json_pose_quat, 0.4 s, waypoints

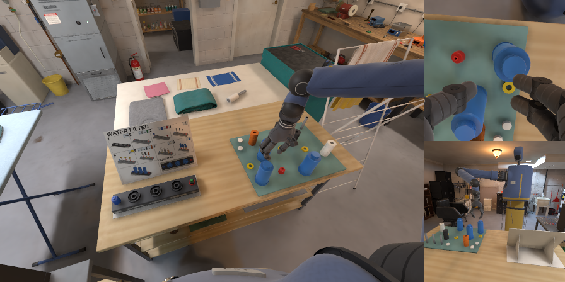R 605 -392 213, 0 1 -100, -14 99 1, 44, tips 0 -34 176, 15 33 178, -15 33 178. Head -9 48. Camera 134 -21 880, 66 -10 -74, -16 -99 0
{"arm": {"position": [0.605, -0.392, 0.213], "rotation": [0.002, -0.072, 0.997, 0.005], "gripper": 0.044, "thumb": [0.000, -0.034, 0.176], "index": [0.015, 0.033, 0.178], "middle": [-0.015, 0.033, 0.178]}, "head": [-0.161, 0.835]}

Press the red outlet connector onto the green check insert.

{"arm": {"position": [0.610, -0.478, 0.173], "rotation": [0.003, -0.070, 0.998, 0.002], "thumb": [0.000, -0.033, 0.176], "index": [0.015, 0.034, 0.178], "middle": [-0.015, 0.034, 0.177]}, "head": [-0.160, 0.833]}
